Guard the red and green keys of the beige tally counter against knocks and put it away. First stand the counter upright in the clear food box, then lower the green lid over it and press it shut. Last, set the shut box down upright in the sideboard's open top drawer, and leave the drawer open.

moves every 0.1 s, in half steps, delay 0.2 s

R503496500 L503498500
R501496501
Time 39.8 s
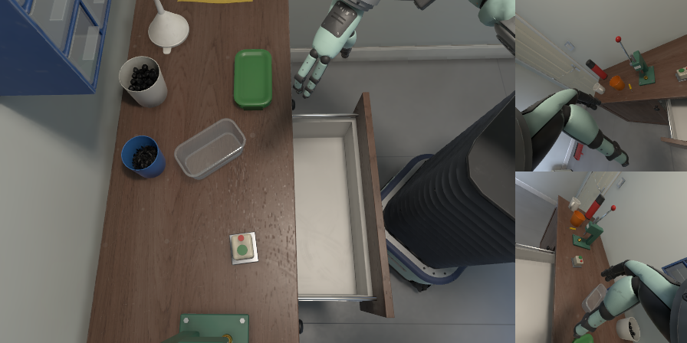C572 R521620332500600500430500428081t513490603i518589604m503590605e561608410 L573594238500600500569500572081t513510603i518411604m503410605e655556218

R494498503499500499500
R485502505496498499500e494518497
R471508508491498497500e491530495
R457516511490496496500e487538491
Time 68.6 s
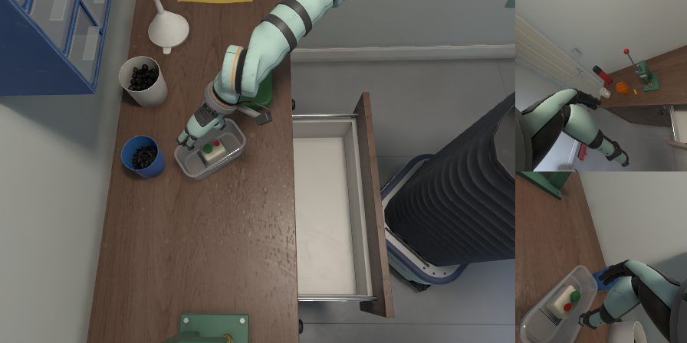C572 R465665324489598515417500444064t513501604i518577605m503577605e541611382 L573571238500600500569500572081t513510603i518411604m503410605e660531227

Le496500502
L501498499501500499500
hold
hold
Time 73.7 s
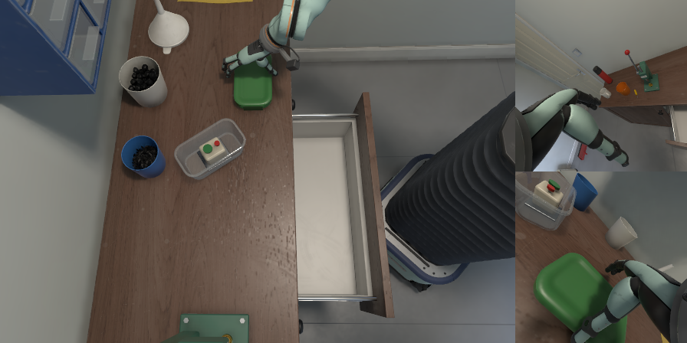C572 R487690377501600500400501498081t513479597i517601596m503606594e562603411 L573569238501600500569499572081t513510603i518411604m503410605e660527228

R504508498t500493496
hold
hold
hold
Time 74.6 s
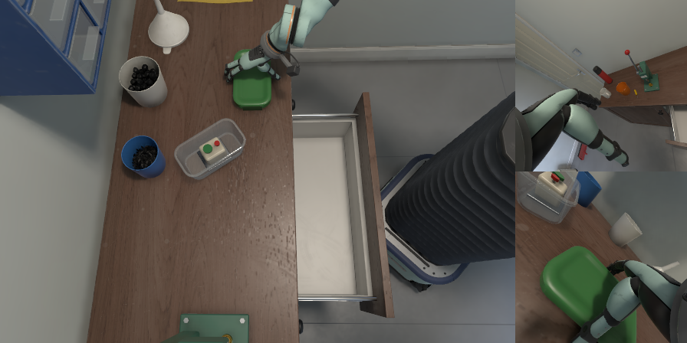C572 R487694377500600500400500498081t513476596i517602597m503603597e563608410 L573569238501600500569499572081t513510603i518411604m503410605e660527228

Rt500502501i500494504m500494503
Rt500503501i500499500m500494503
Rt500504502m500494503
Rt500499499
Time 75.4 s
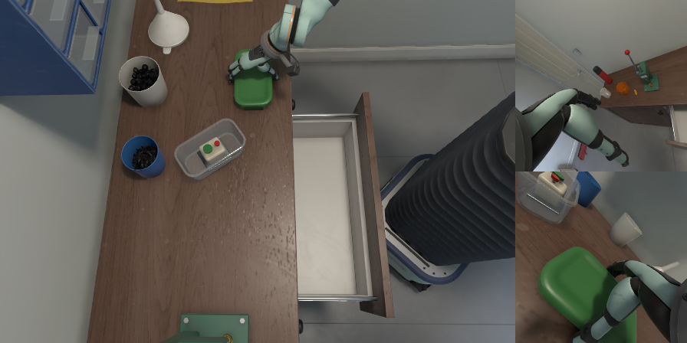C572 R487694377500600500400500498081t513478597i517597599m503592604e563608410 L573569238501600500569499572081t513510603i518411604m503410605e660527228

Rt501533509i500480506m500489501
Rt502544506i500472505m500483501
Rm500481501
Rt501541503i499473504m500478501
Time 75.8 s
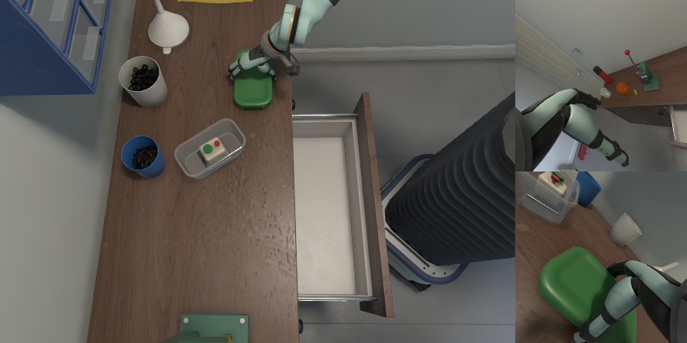C572 R488694377500600500400500498081t513485600i518592601m503591604e563608410 L573569238501600500569499572081t513510603i518411604m503410605e660527228

hold
hold
R503492500
R503484500500502500500
R500470500
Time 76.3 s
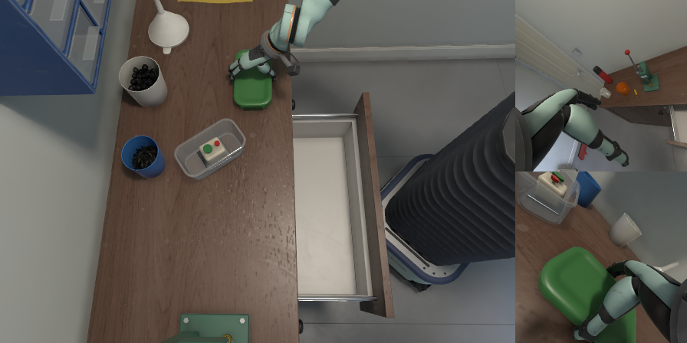C572 R488693377500600500400500498081t513486601i517591601m503591605e563608410 L573569238501600500569499572081t513510603i518411604m503410605e660527228

R503458500
R504446498
R501438496500502500500t499538502i500472504m501476501
R498438490500506500500
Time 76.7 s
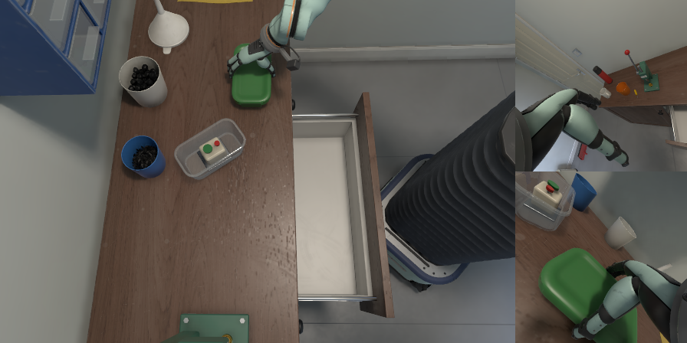C572 R487687377500600500400500499081t514487602i517592601m503592605e563603411 L573569238501600500569499572081t513510603i518411604m503410605e660527228

R495442482500510500500
R488452472501516499500t498537502i499470505
R482464464501520499500
R477476454500526500500
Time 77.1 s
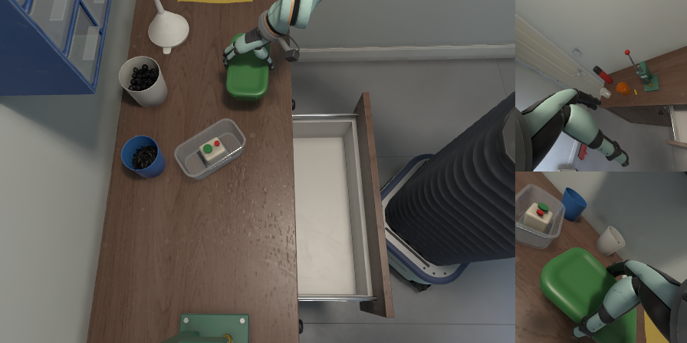C572 R486675374500600500400500505081t514488602i518593601m503593605e561592411 L573569238501600500569499572081t513510603i518411604m503410605e660527228

R475488447500530500500t497537502m501474501
R474494443500532500500
R474494440499532501500
R474494440500534503500t496536502m502473501
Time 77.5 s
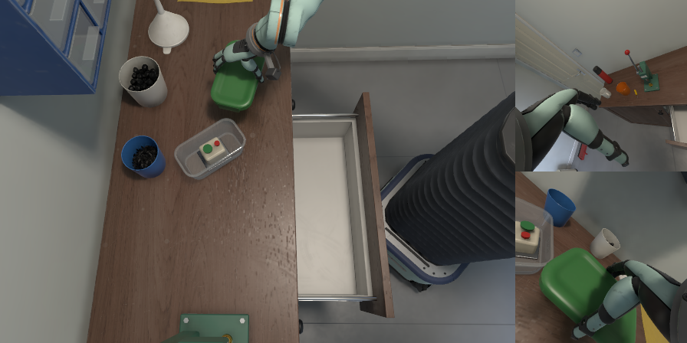C572 R480671364501600500403501526081t514487602i517594601m503593605e556598405 L573569238501600500569499572081t513510603i518411604m503410605e660527228

R472496442501534501500
R471496440501532501500
R472496439501534501500t497535502i499468505
R474496440501534501500
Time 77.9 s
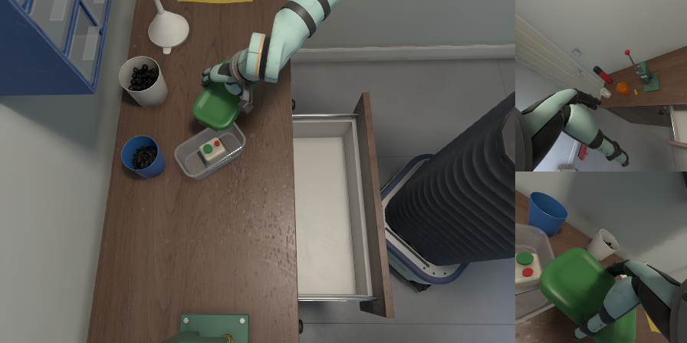C572 R473671350501600500413500550081t512487602i518594601m504593605e548610392 L573569238501600500569499572081t513510603i518411604m503410605e660527228

R474496443500532503500
R475496447499530501500t499534502m500472500
R478496453500528500500
R482496461501524501500
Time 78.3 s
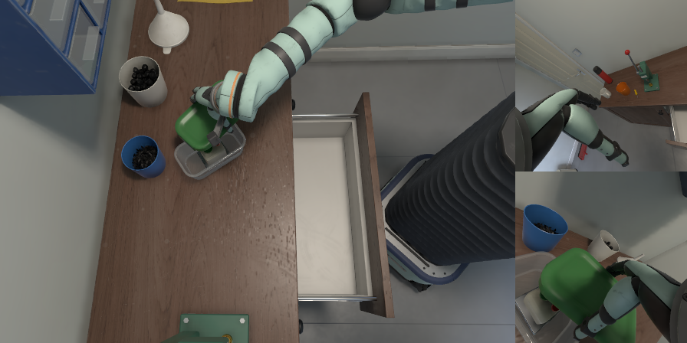C572 R467671337500600500429500570081t512487602i518594601m504593605e542618371 L573569238501600500569499572081t513510603i518411604m503410605e660527228

R488496469501518501500
R494496480500512503500t500533502i499467504
R498496490500508503500
R501496496
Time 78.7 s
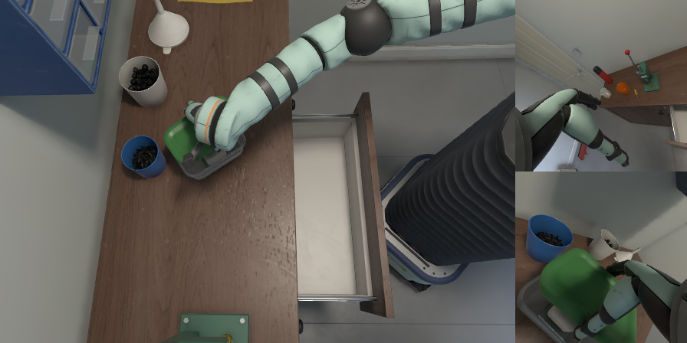C572 R462670329501600500441500581081t512487602i518594601m504593605e539617353 L573569238501600500569499572081t513510603i518411604m503410605e660527228

hold
hold
hold
R507500498t499532502m501471500
R510504495499500501500
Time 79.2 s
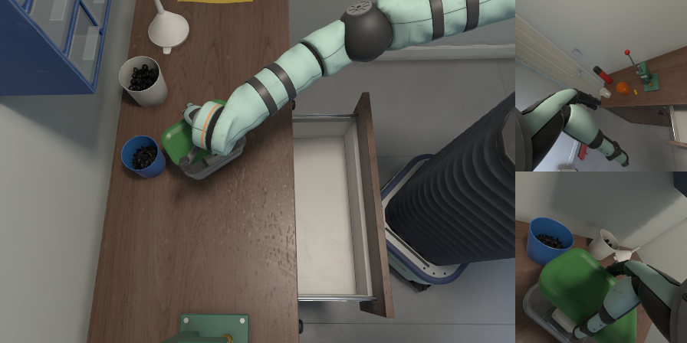C572 R462671328500600500443500582081t513487602i518593601m504593605e539617349 L573569238501600500569499572081t513510603i518411604m503410605e660527228

R512510492497500503500
R515514490496500504500
R515518490496500504500
R512522492494500503500
